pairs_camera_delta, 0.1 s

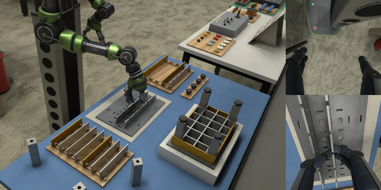R -43 36 1244, -17 76 63, -82 -46 33, 0, tips 0 -8 144, 12 6 146, -12 7 146. L -309 -331 1642, -19 76 62, -89 -40 22, 126, tips 0 75 145, 12 -74 147, -12 -74 147. Base. Camera 822, 9 -80 -60

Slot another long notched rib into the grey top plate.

R: position x=-3 y=+0 z=+2 rotation rx=-0.1 ry=+0.0 rz=-0.2 thumb thumb_x=+0 thumb_y=+22 thumb_z=-12 index index_x=+0 index_y=-21 index_z=-11 middle middle_x=+0 middle_y=-20 middle_z=-11 | L: position x=+0 y=+0 z=+0 | base forward=+0 left=+0 turn_left=+0.0
